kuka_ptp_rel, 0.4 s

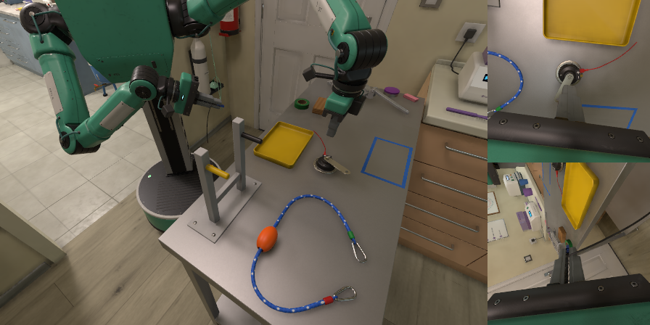R joints 42 -4 -56 105 -125 63 78, 434 279 149, -1 91 -42, 0 -42 -91, 4. L joints -49 136 15 70 -45 69 -142, 637 564 140, -7 1 -100, -67 74 5, 0. Torso joints 655. Camera 1074 244 505, -71 13 -70, 20 98 -2

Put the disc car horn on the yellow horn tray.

R: PTP_REL {A1 0.02, A2 -0.04, A3 -0.01, A4 -0.10, A5 0.02, A6 -0.02, A7 -0.03}
R: GRIP(0.0)
L: PTP_REL {A1 -6.68, A2 -1.80, A3 3.97, A4 -4.60, A5 -1.25, A6 -3.37, A7 -12.79}
L: GRIP(35.1)
